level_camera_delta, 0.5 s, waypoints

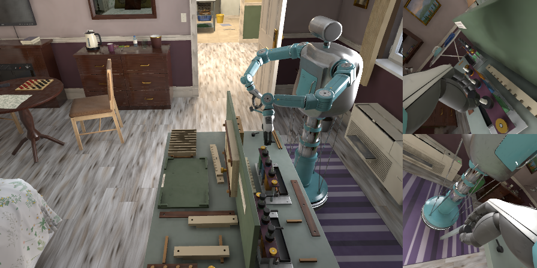R 405 953 1889, -4 100 3, 84 5 -55, 22, tips 15 27 124, 21 63 125, 4 64 126. L 334 837 1235, 4 100 1, 0 -1 100, 21, tips 15 -29 124, 21 -65 125, 4 -66 125. Base. Camera 1050, -1 54 84, 100 2 0

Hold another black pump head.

R500500500500500500485t500505499i500498499m500497499 L503505500499502508485t501492498i500505499m500504499 B500500500
